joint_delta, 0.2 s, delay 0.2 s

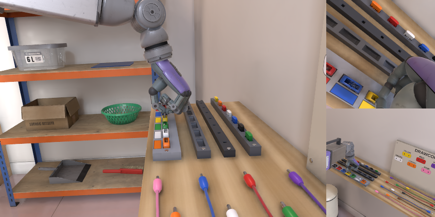R joints -30 77 155 -7 -65 24, 607 327 26, -38 -8 -92, 91 13 -39, 0, tips 18 41 104, 20 53 102, 7 33 78, -8 29 71, -17 31 63. Torso joints 697. Base. Camera 740 -242 212, -22 94 -28, 98 21 -5

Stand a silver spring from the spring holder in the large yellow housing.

R500497501500503501501t500503499i500498499m500500499r500500499l501500500 B500500500
